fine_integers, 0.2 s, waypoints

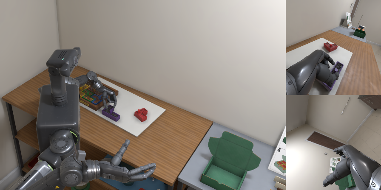R 267 -432 636, 78 60 16, 62 -76 -20, 96, tips 15 -12 123, 21 106 124, 4 106 125, -13 107 122, -28 104 102. L 246 488 83, 8 -72 -69, -99 -11 0, 17, tips 15 -24 124, 15 -69 125, 7 -44 74, -10 -40 66, -21 -39 60. Base. Camera 106 -1195 1474, 16 78 -61, 99 -14 7
26740,-43177,63583,-16629,-3777,-18256,9600,1494,-1203,12306,2112,10564,12424,395,10632,12533,-1255,10668,12163,-2816,10435,10223,24634,48759,8290,18507,-16559,7926,1677,1476,-2449,12390,1519,-6896,12539,666,-4354,7369,-972,-3999,6592,-2101,-3902,5959,0,0,0

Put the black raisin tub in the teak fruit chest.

26775,-43168,63571,-16625,-3763,-18247,9600,1492,-1200,12307,2112,10562,12425,393,10631,12533,-1256,10666,12164,-2816,10434,10224,24740,47831,6360,18439,-16532,8047,1151,1471,-2785,12389,1517,-6479,12535,657,-4387,7322,-979,-4019,6520,-2119,-3908,5944,0,-2,-3
